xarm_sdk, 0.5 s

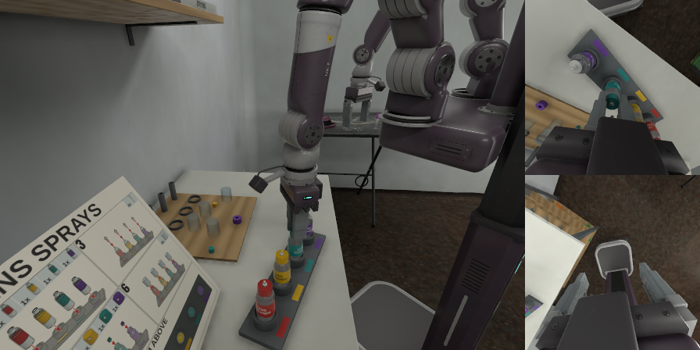R 349 -28 1019, 0 0 -100, 0 -100 0, 94. L 106 494 921, 0 1 -100, -92 40 0, 24. Base. Camera -230 824 1284, 73 -53 -44, -60 -80 -3
right.set_servo_cartesian([348.7, -28.4, 1019.0, 179.9, 0.1, 0.0])
right.set_gripper_position(850)
left.set_servo_cartesian([106.3, 494.2, 921.0, 179.9, 0.6, -113.4])
left.set_gripper_position(215)
base.move(0.0, 0.0, 0.0)

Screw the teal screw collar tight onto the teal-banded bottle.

right.set_servo_cartesian([348.7, -28.5, 1019.0, 179.9, 0.1, 0.0])
left.set_servo_cartesian([106.2, 494.4, 914.9, 179.8, 0.1, -149.5])
left.set_gripper_position(139)
base.move(0.0, 0.1, 0.0)
